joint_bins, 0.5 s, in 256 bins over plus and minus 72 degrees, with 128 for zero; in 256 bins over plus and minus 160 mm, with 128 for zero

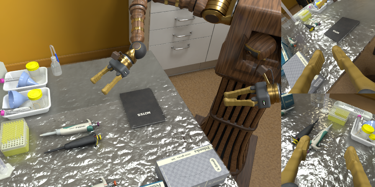R joints 148 82 8 113 5 46 108, 516 -539 149, 83 -37 -41, -44 -90 -6, 72. L joints 128 16 38 117 104 -22 1, 431 -69 215, 19 -88 -43, -98 -16 -11, 18. Torso joints 325. Camera 1089 -89 788, -65 -31 -69, -45 89 2

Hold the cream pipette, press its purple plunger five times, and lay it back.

113 113 136 121 135 130 141 184 126 127 130 124 118 132 140 46 128
